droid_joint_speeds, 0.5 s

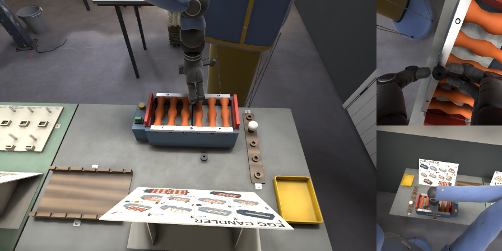R joints 110 27 -111 140 -69 3 167, 476 -75 950, 0 0 -100, 84 54 0, 35, tips 0 -30 159, 15 28 160, -15 28 160. Torso joints 693. Base. Camera 1013 112 1570, -52 -20 -83, -34 94 -2

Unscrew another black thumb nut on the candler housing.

[0.00, 0.00, 0.00, 0.00, 0.00, 0.00, 0.00, 0.85, 0.000, 0.006, 0.000, 0.000, -0.021, 0.000, 0.000, -0.019, 0.000, 0.000, 0.000, 0.000, 0.000]
